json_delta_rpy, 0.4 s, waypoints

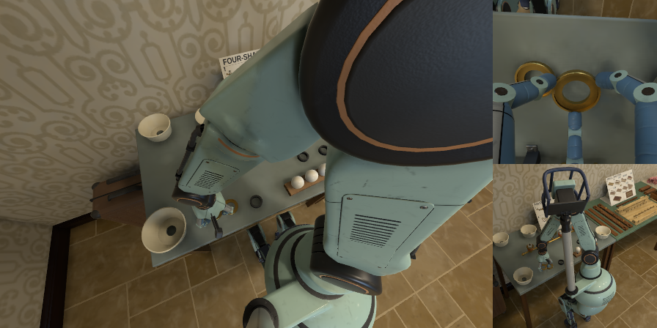R 191 242 47, -1 0 -100, 45 89 0, 52, tips 0 -32 146, 30 17 146, -30 18 146. Base. Head -22 62. Camera 36 186 625, 44 -18 -88, -38 -93 0

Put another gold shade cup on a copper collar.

{"arm": {"position": {"x": 78.2, "y": -113.8, "z": 37.0}, "rotation": {"roll": -0.3, "pitch": 0.0, "yaw": 0.0}, "grip": 0.27, "thumb": {"thumb_x": 0.0, "thumb_y": 8.5, "thumb_z": -2.5}, "index": {"index_x": -11.4, "index_y": -6.3, "index_z": -3.5}, "middle": {"middle_x": 10.6, "middle_y": -5.7, "middle_z": -3.2}}}
